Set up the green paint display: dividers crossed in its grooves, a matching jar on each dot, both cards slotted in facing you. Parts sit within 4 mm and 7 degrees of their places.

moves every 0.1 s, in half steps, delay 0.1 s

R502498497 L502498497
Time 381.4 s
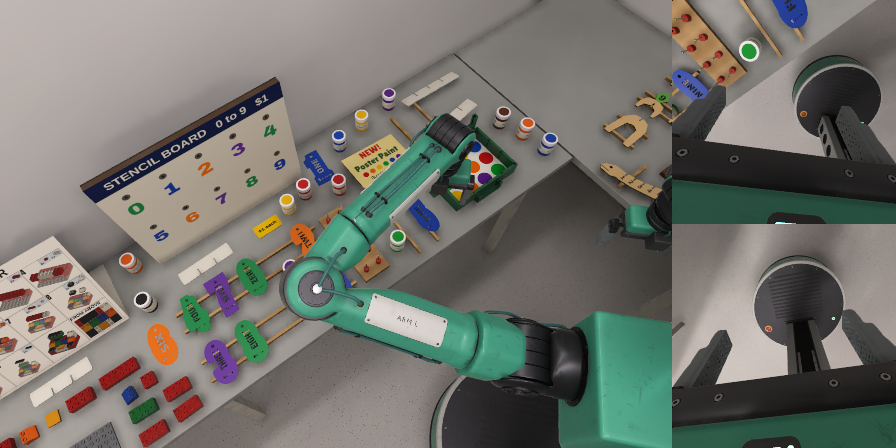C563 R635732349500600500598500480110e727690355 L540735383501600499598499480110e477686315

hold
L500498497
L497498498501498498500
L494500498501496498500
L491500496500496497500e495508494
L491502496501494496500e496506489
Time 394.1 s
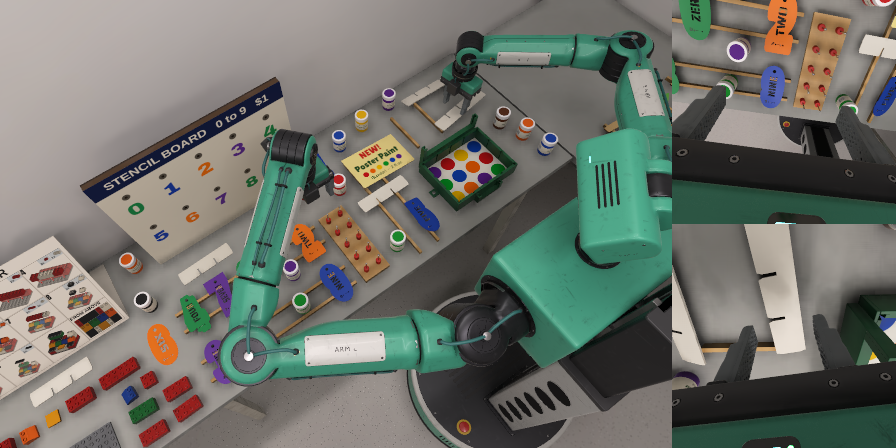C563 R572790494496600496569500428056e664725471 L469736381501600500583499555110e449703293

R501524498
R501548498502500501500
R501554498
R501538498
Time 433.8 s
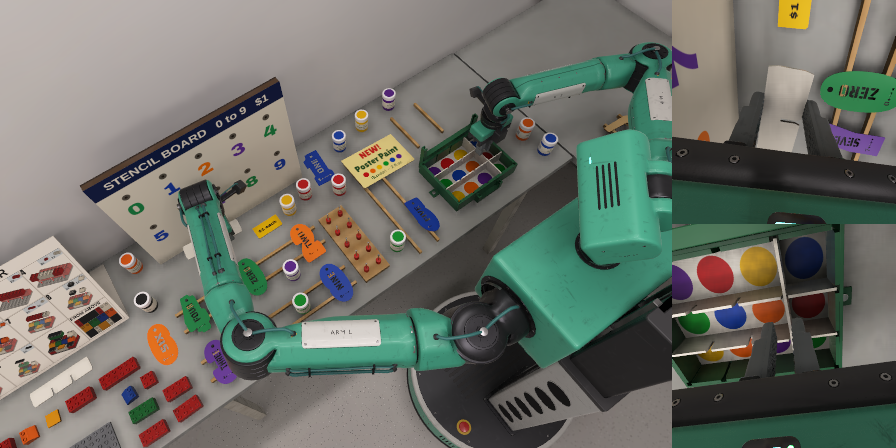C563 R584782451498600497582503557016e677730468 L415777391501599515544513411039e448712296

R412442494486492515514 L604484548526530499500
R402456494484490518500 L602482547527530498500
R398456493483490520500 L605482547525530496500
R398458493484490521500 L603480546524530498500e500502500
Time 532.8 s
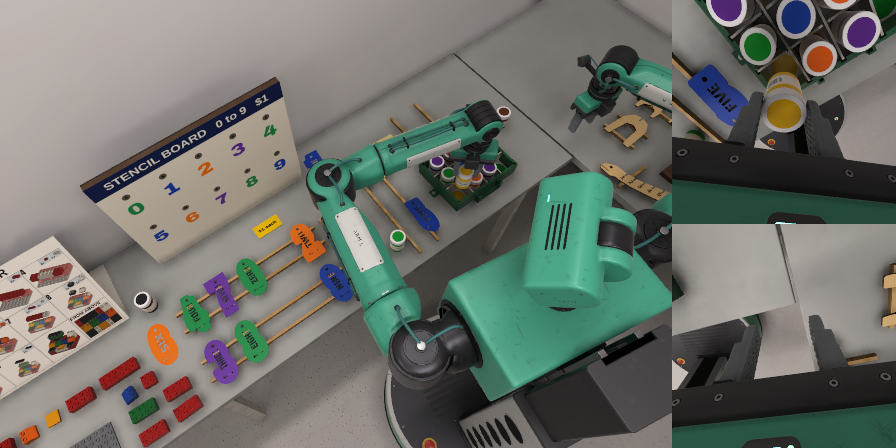C563 R650771456500600500587500548048e721720397 L568773421500600499598500481041e482723385

hold
L500502497
R498498499 L500524497
L501548496
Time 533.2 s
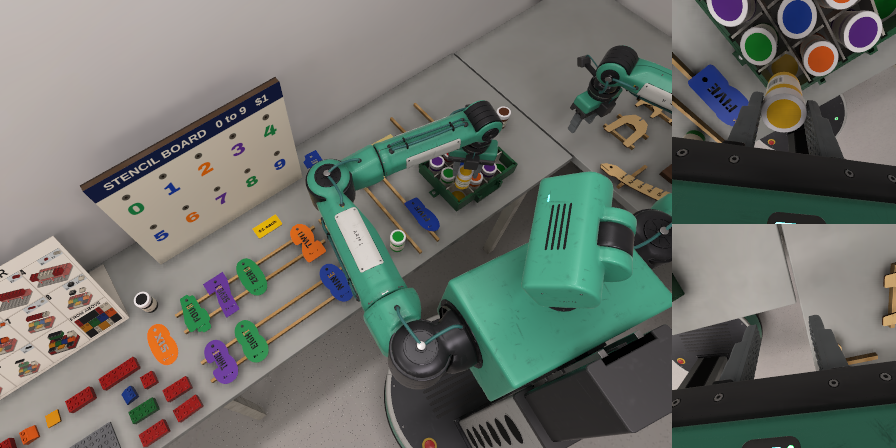C563 R650771456499600500587500548048e721720397 L568775421500600499598500481041e482724385

L501564496
L500566497503500500500
L500556497
R496498495 L498540496
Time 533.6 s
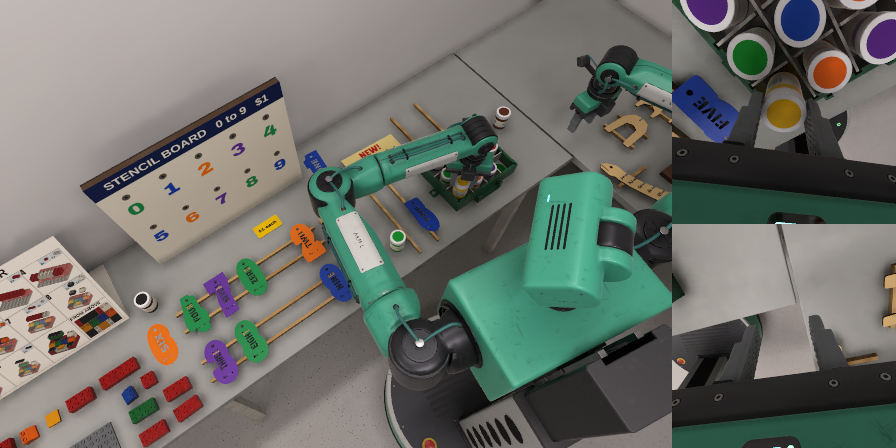C563 R650771457500600500587500548048e721720397 L568788420500600500598500481041e482732385

R475498484501498498500 L500524497
R450500470501496498500 L500514497500500500510
R424502455500494500500 L498502499500500500507
R407504444499492502500 L498496499
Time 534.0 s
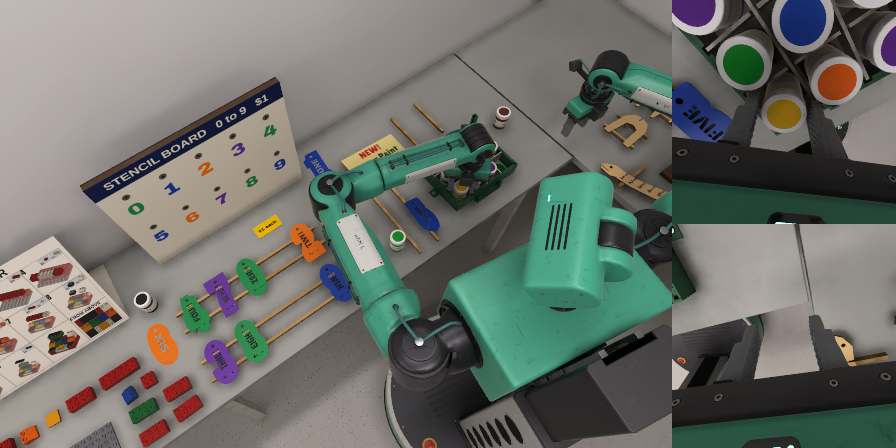C563 R640771451500600500586500551048e719720401 L568792420500600500598500481051e482734385

R397506440500492500500e457490557
R397506440500492500507e449488564 L498492496
R399504441500492500500e438488569 L495472494
R397504440499492502500e429490571 L486448489500498500500
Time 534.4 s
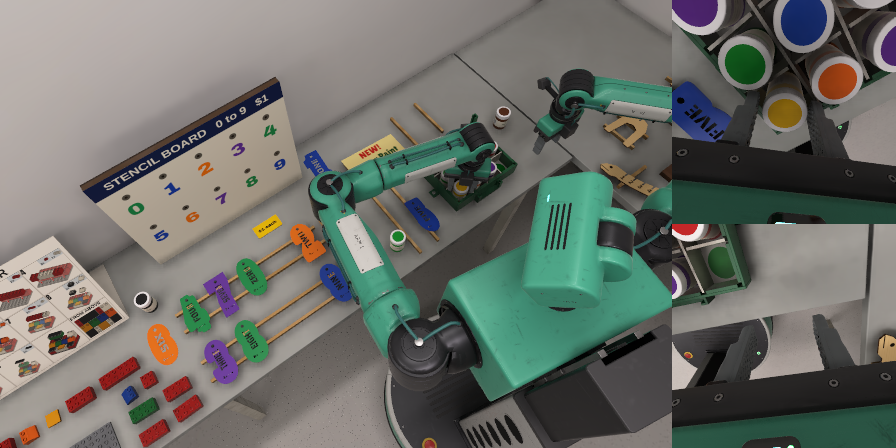C563 R619773439500600500583499556055e708718414 L568789420500600500598500481048e482733385

R399504441499492502500e423490572 L460442470500492500500e456466485
R400504440500492500500 L432450451500486500500e430472467
R396504439500492500500 L411466438500484500500e413486452
R397504440499492502500 L405482433500482500500e411496442
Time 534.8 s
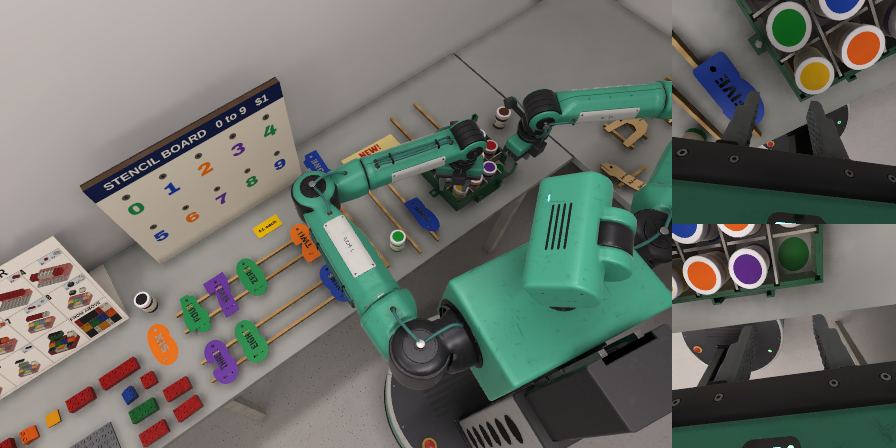C563 R597774427501600500580499560055e689715430 L555779412500600500599500490048e468727378

R399506441499492502500 L405490433500482500500e411494435
R399506441500490500500 L405490433500482500500
R397506440500490500500 L403490432500482500500
R397504440500492503500 L403490432498480499500
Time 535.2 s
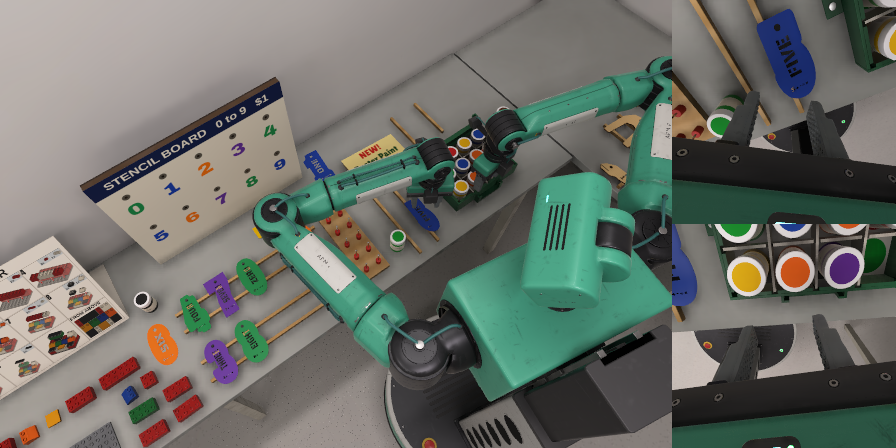C563 R576776415501600500576499566055e664715441 L535777398500600501600500503048e449726363

R399506441500492503500e369502527 L403492432497480500500
R401504442500492500500e368496518 L405492433499482502500
R399504441500492500500 L405490433499482502500
R400506440499492502500 L405490433500482500500
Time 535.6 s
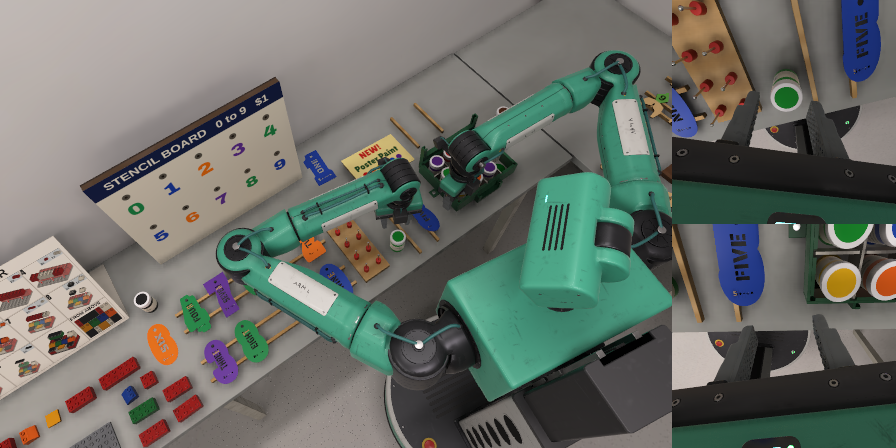C563 R554777403501600500572499570055e636715445 L515776384500600500599500517048e433726341

R399506441499492502500 L405490433500482500500e446490372
R401506442502492501500 L408490433499482502500e455488368
R403506442502492501500 L408490433499482502500e467490365
R410506447499492502500 L408490433499482502500e475492358
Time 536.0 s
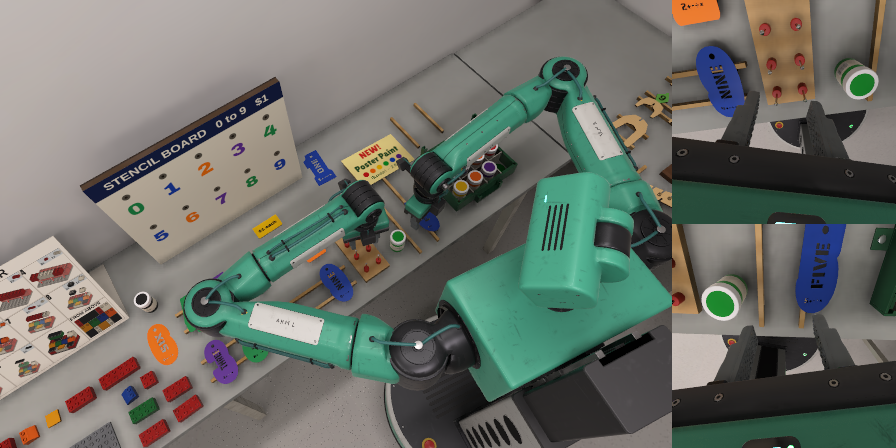C563 R533779391501600501567499574055e609716442 L495774370500600500595500530048e423724312

R430502460499494502500 L407490434499482502500
R458500473 L408488436499482502500
R482500487 L410488437499482502500
L416490439500482500500
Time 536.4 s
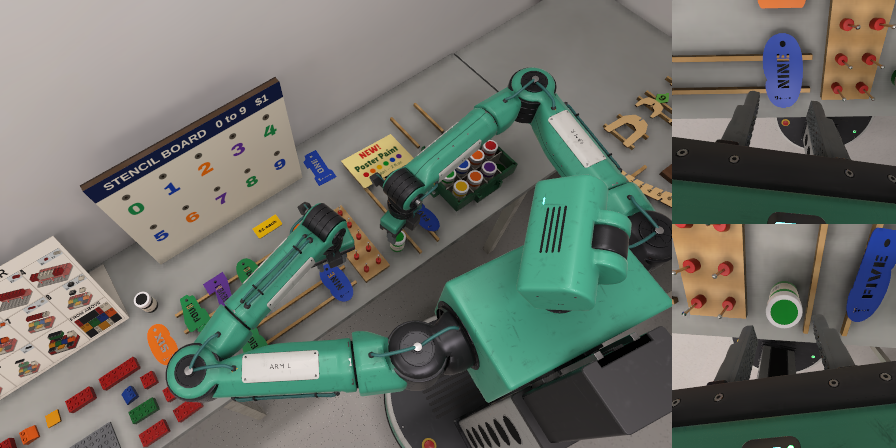C563 R522780384501600500565500576055e597717438 L475772357500600500591500542048e422723280

L437492455500486500500
L459494469499492502500
R502498501 L481496486499496502500
hold
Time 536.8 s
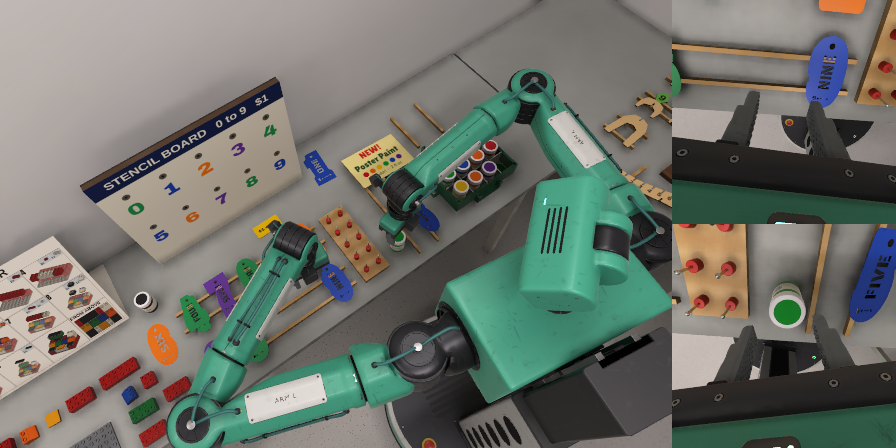C563 R522780384500600500565500576055e597717438 L465771349500600500587500549048e425722265

hold
hold
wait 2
R506498499 L507498500
R507500500
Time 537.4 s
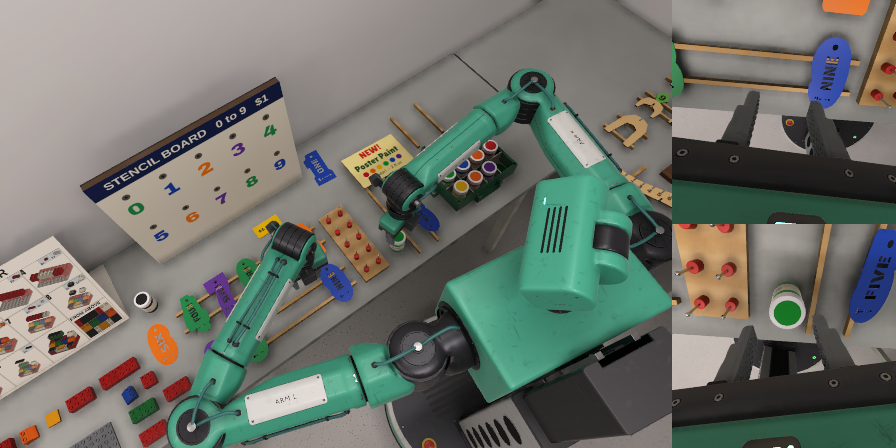C563 R522780384500600500565500576055e597717438 L465771350500600500587500549048e425722266

hold
R503498500 L503498500
hold
R501498498
R502516501 L497498508500506500500
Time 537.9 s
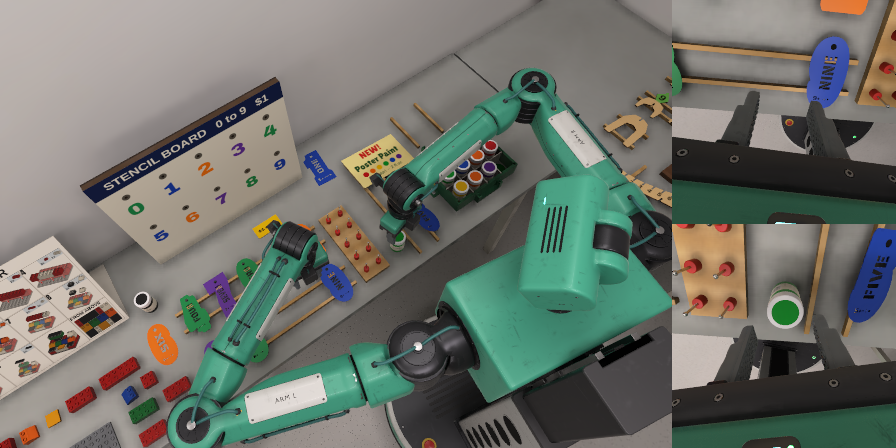C563 R522780385500600500565500576055e597717438 L465771350500600500587500549048e425722266

R501540506500498500500 L488500519500516500500
R501552506 L477500530500528500500
R502548501 L469500541500536503500
R503532500 L466500545500538503500
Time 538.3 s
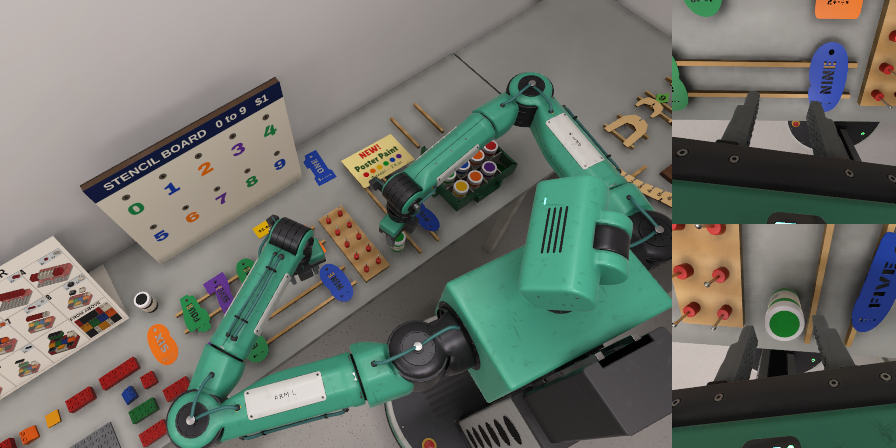C563 R522788386501600500565500576055e597723438 L461771355501600500593499536048e424723271

R503518500500500503480 L465500546500540500508e491496538
L465498546500540500500
R503498500500500500500 L465498546502540501500
L465500543502540501500
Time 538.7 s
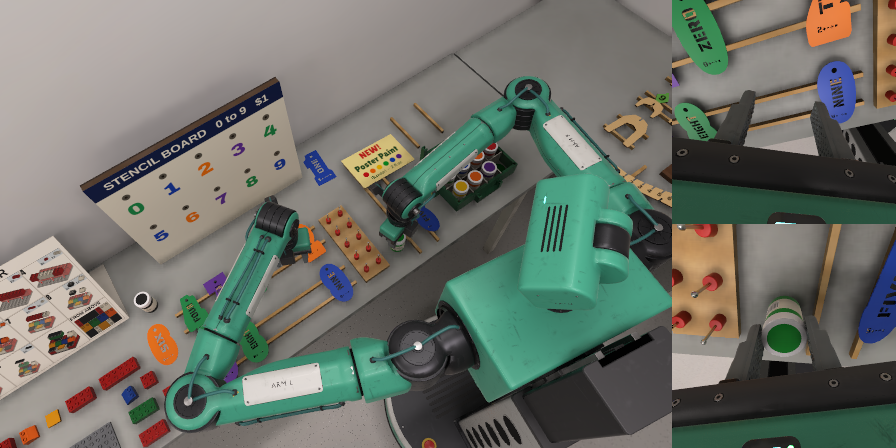C563 R522791386500600500565500576040e597724438 L453772365500600500600500507056e423722278

R501496498 L463500545500540500500
R501478498500500500493 L465500546499538502500
R503454500500500500504 L467500547500540503500
R506424502 L466498545502540501500
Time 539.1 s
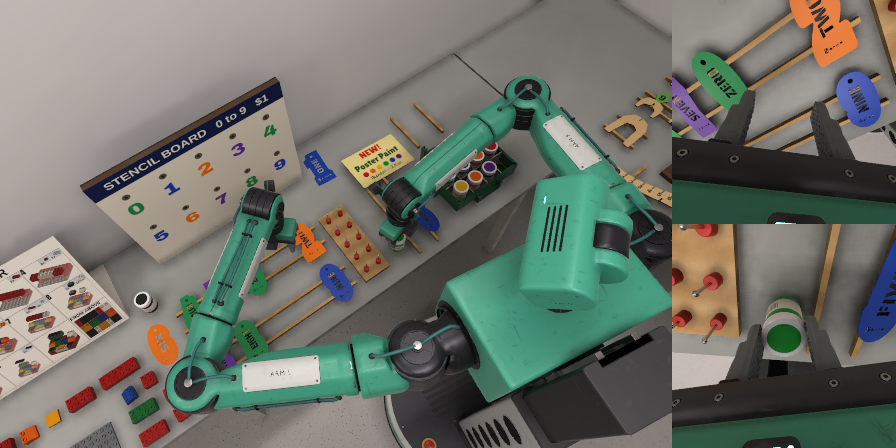C563 R522789386500600500565500576040e597721438 L445772375500600499598499478056e422723286

R510404503500504500500 L465498543502540501500
R531410519500512500500 L466500545502540501500
R559436542500522500500 L466500545499540502500e499498542
R581468559500530500500 L467500547499538502500e500498543
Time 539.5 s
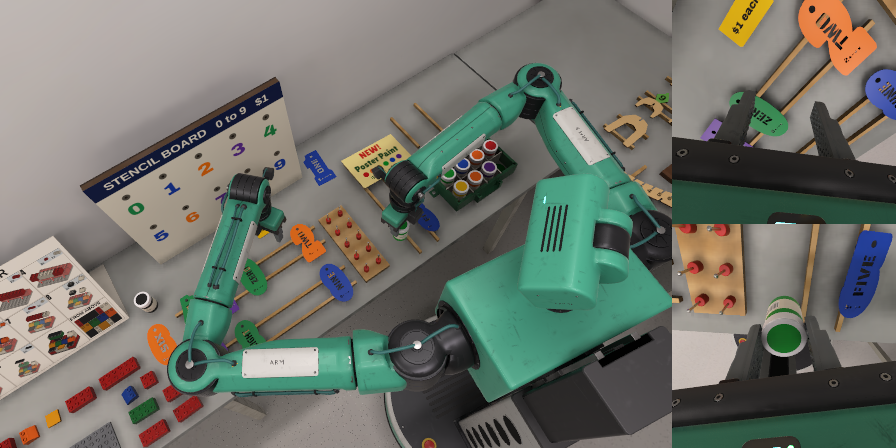C563 R526771388500600500569500572040e606712441 L437773384501600500587500450056e421724294

R589490565500532500500 L467500547502540501500e502500544
R593500566500534500500 L465512546502540501500e502502544
R590502563501536498500e616498512 L465524543502540501500e506508545
R590502563501536498500 L471550535500532500500e504520541
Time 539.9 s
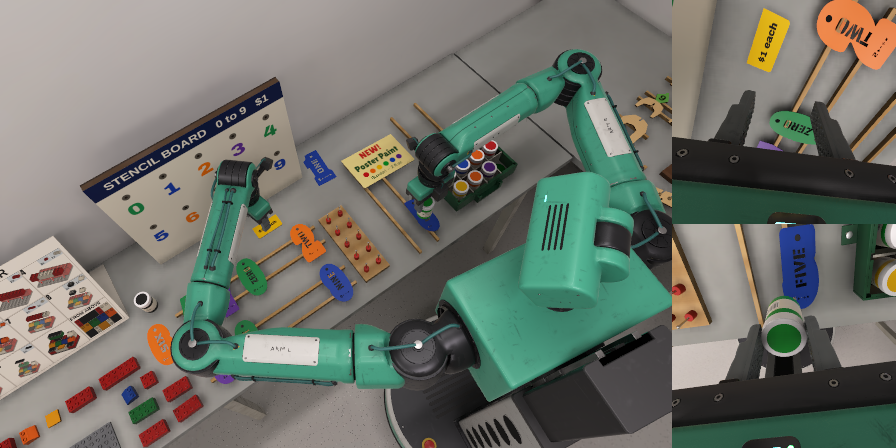C563 R544769402499600500584501554040e630712445 L430775395500600500569500427056e422724303

R589500565501534498500 L482578524500522500500e504526531
R592504564498534499500 L492582511500512503500
R592500564500534500500 L499558504
R592500564501534498500 L503530500502500501500
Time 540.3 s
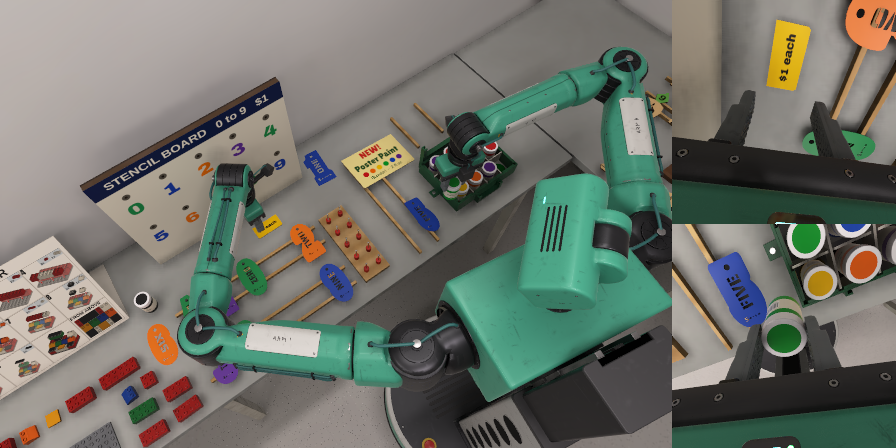C563 R563770416500600500595500530040e655713443 L425790400500600500557500418056e422729306

R593500566501534498500e605504471 L502510497
R592502564500534500500e599500465
R589502565500534500500
R589502565501534498500
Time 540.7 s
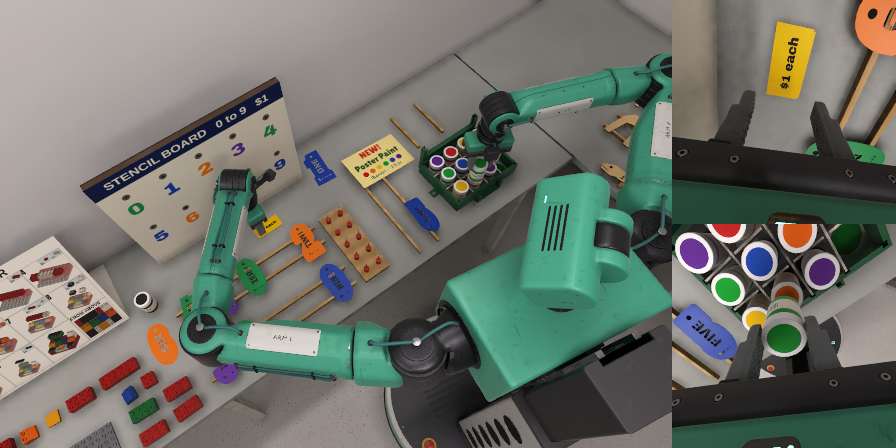C563 R582770430500600500600500505040e678714436 L426793399500600500557500418056e423729306

R586502562501532498500
R571500551500528500500
R547500533500518500500
R525498516501510498500
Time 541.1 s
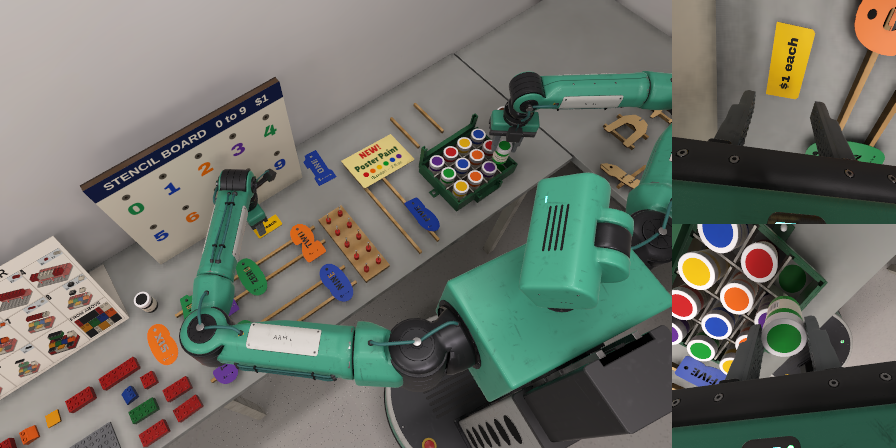C563 R598771442500600499599500484040e691716428 L426793399500600500557500418056e423729306

R509498504
hold
hold
hold
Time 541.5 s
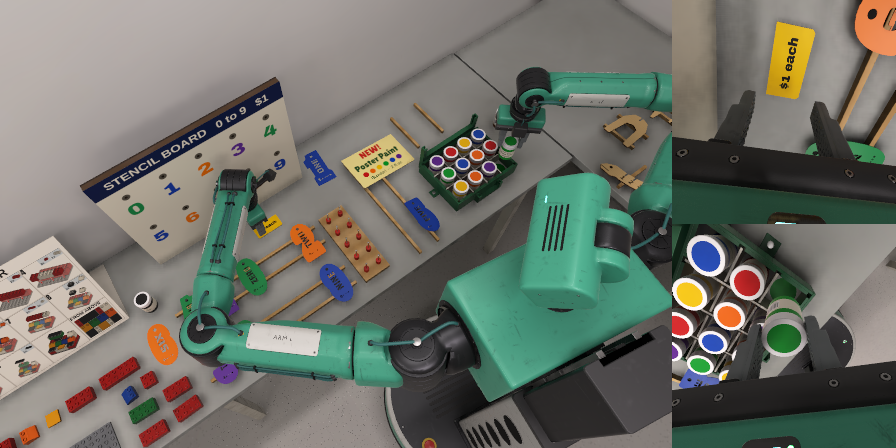C563 R600771444501600500598499481040e692716428 L426793399500600500557500418056e423729306

hold
hold
R500498497 L500498497
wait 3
R500526500500500503500 L501526498
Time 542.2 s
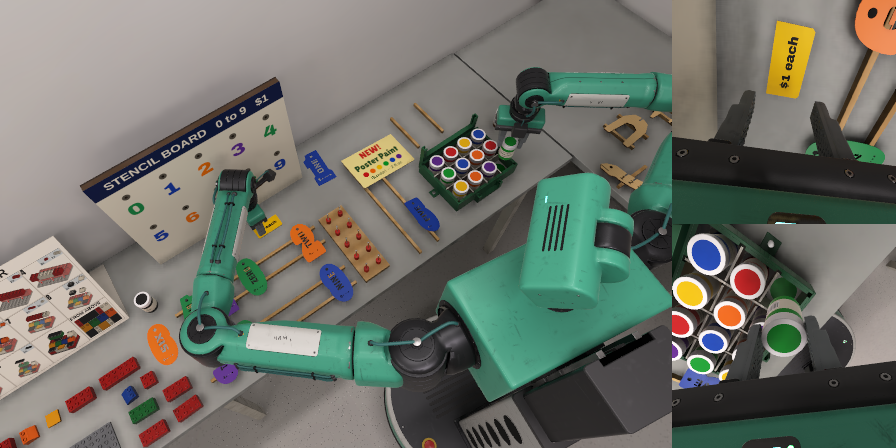C563 R600771444501600500598499481040e692716428 L426793399500600500558500418056e423729306

R502554501 L500552497500502500500
R502570501e498522503 L498556499
R500568500e494520505 L500540500
R502556497e495516504 L501524498
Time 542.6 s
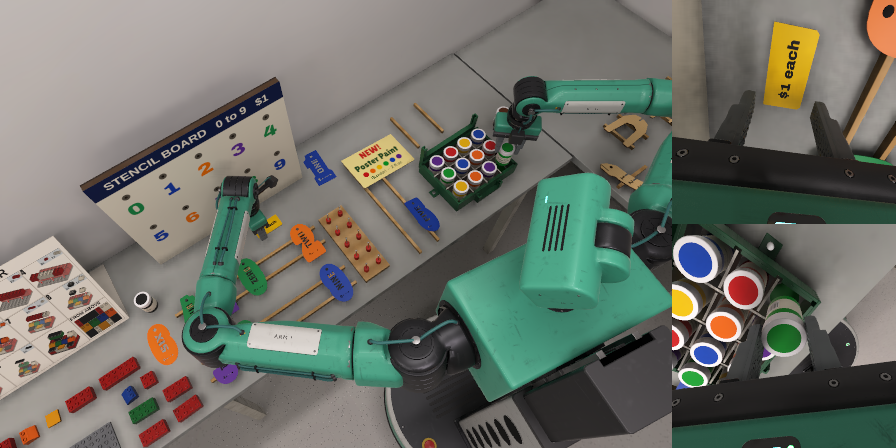C563 R600782444500600500598500481040e691720428 L425802399500600500557500418056e423732307

R502540497 L502512497500500500476
R501522498 L501500498
R501512498502500501510 L500498500
R500502500502500501508
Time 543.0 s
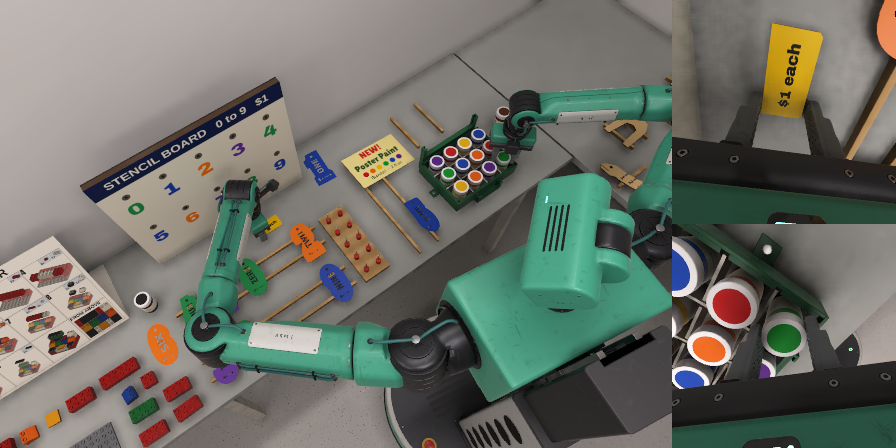C563 R600790444499600500598501481041e691722428 L425804399500600500557500418039e423733307

L500494500
R501496498 L501472498
R502492497 L502444497502500501490
R500474497 L506414499
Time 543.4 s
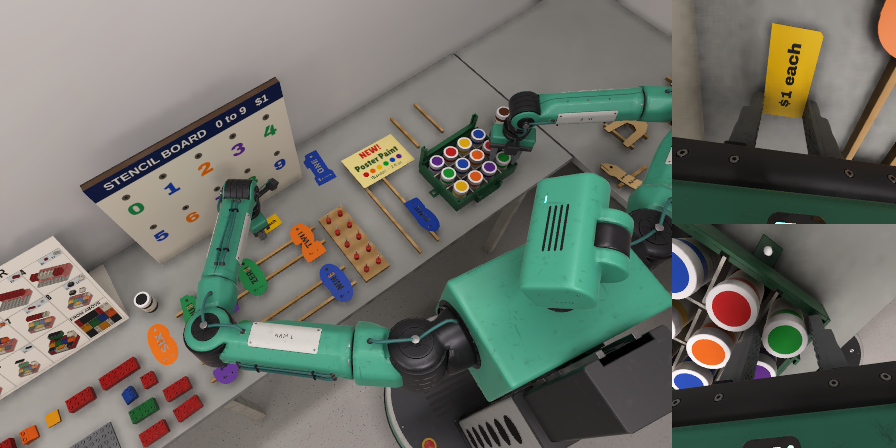C563 R600790444499600501598501481048e692722428 L425801399500600500557500418039e423732306

R498450499 L512398504503500502500
R485426504500508500500 L534408518512502507500e498470499
R467412507500516500500 L557428533523504512500e499476504
R444422511498524499500 L573456545529506515500
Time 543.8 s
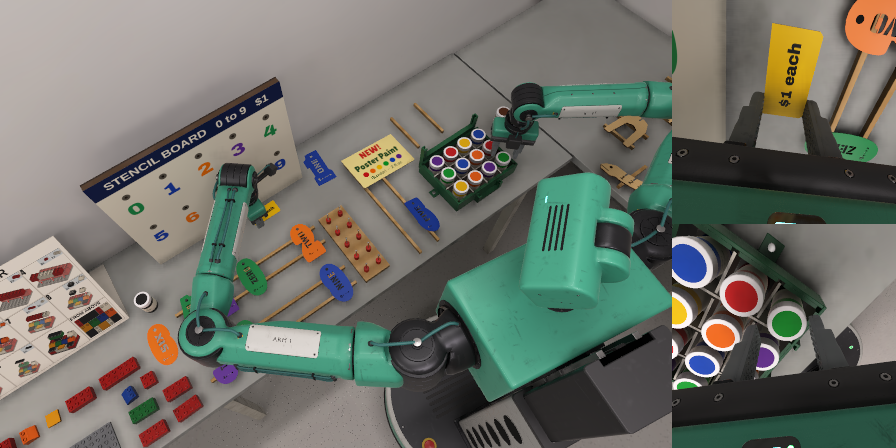C563 R598779445499600501597501477048e689717430 L430782402496600507556508417039e422726305

R429440514498532499482 L583476550534506515500
R421454518500536500500 L584482551535506517500
R422466517500536500500e422474534 L584482548535504517500
R424470515500536500500 L584480548535504517500
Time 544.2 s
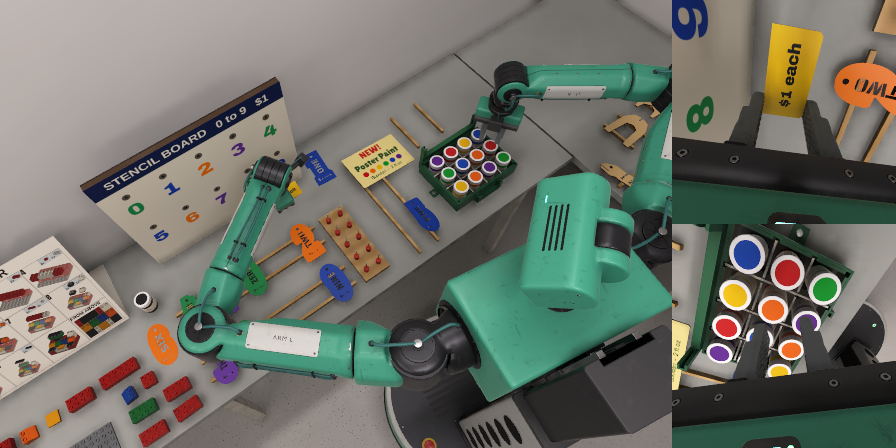C563 R583767448500600500590500456030e673712438 L447777413485594530550534420039e423727309

R421470515500536500500 L585482550534506518500
R420470517500536500500 L585482550534506518500e511512551
R421470515502536501500 L585480550534506515500e513510555
R422470517502536501500 L587478548535506517500e517514560
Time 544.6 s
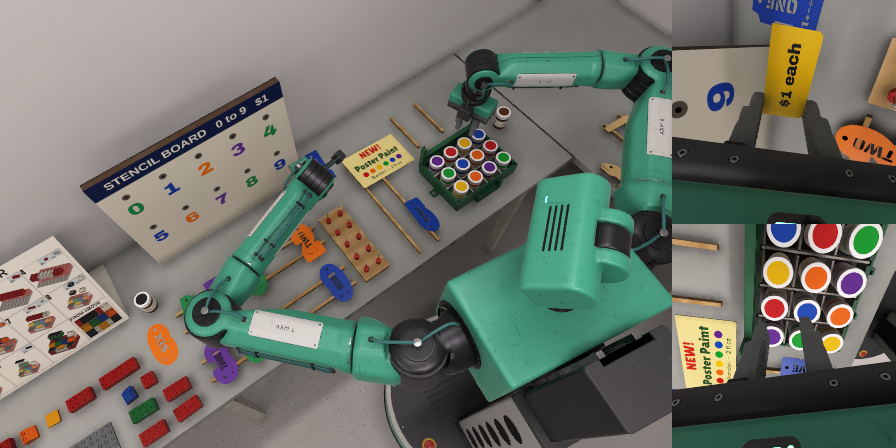C563 R566761452500600500575500433030e656708442 L464773423475581553542558430039e425729319

R422470517500536500500 L588478546535506517500
R422468517500536500500 L586478545534504518500
R421470515502536501500 L585480547534504518500
R424472515502536501500 L588480546534506518500
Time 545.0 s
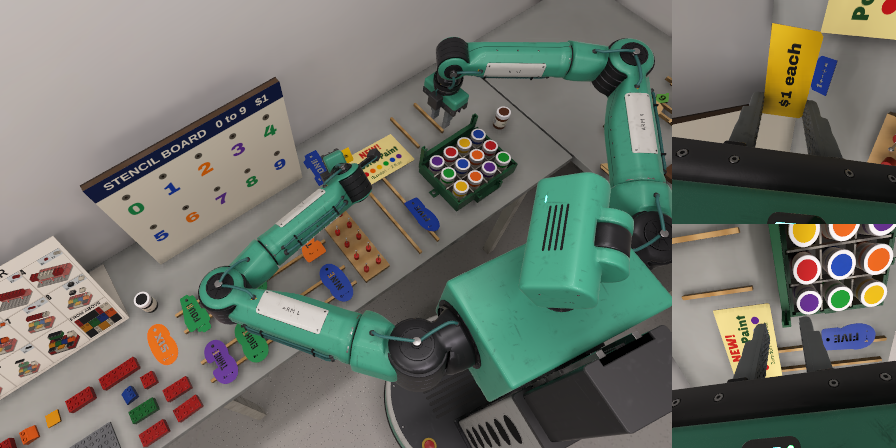C563 R549754455500600499554499416030e639704444 L483769433469562572531578446039e431734335

R429472514500534500500 L588476546535506517500e547528578
R447478510500524500500 L589476545535506517500e551524579
R468486506502516501500 L587476544534504518500e557526578
R488492503 L589476542534504518500e559524575
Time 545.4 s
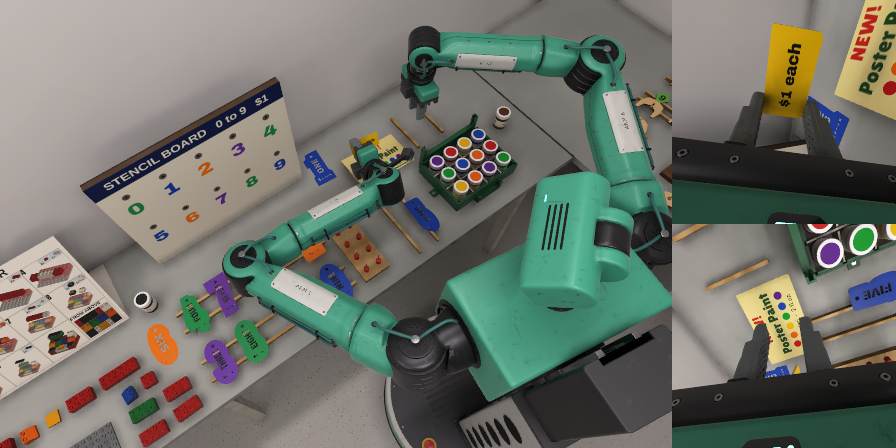C563 R535750458500600499535499406030e626702443 L501765444466538586518592466039e442740351

R497494500 L590476543534506518500e564522571
L589476542534506518500e567518568
L582478537532504517500e565520559
L562482527526504512500e550512543
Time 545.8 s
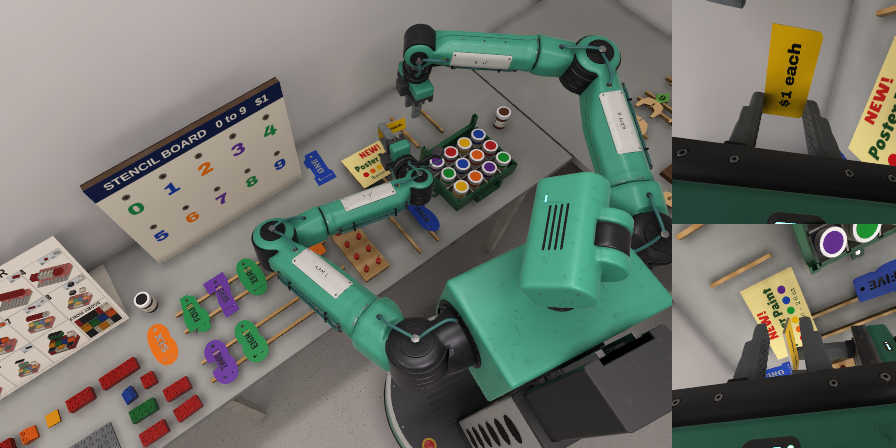C563 R534749459500600500533500406030e626701443 L519760453466511593505599490039e456744365

L541488516517504508500
L518492506508502503500
hold
hold
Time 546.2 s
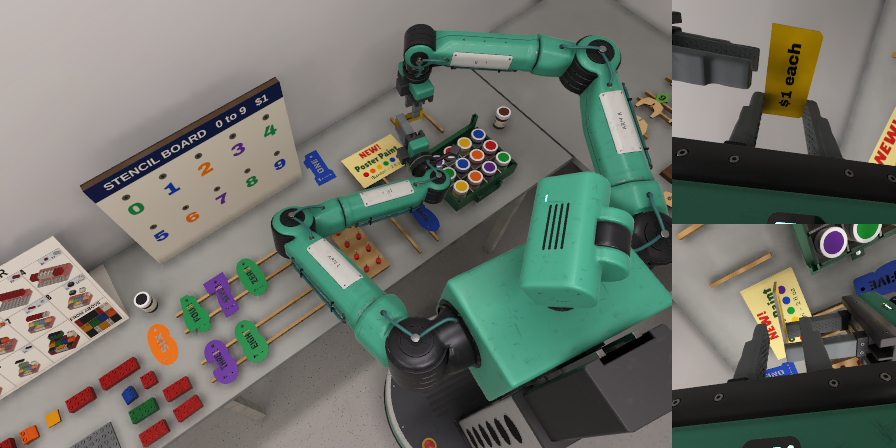C563 R534749459500600500533500406030e626701443 L526758456467500594500600500039e460745369

hold
L501498498
hold
R498502499500502497494
R496508502500508497500
R496514502500508497500
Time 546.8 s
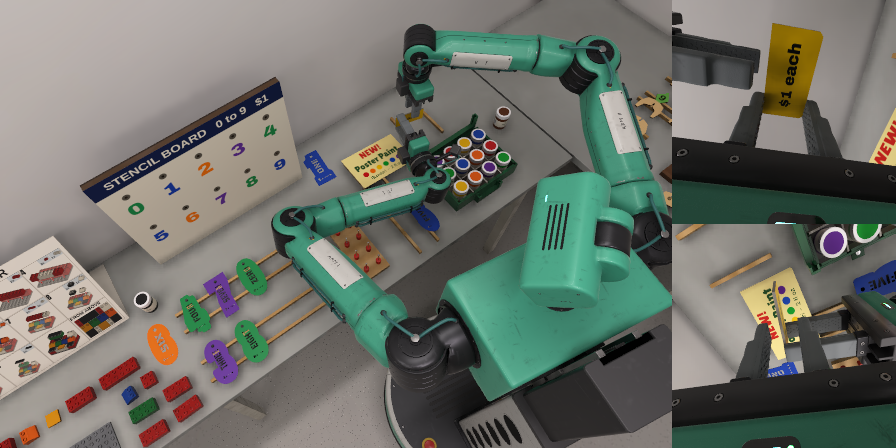C563 R534750459501600500532499405024e625702443 L527758456467500594500600500039e460745369

R497516500
R500512497
R502508497
R502504497
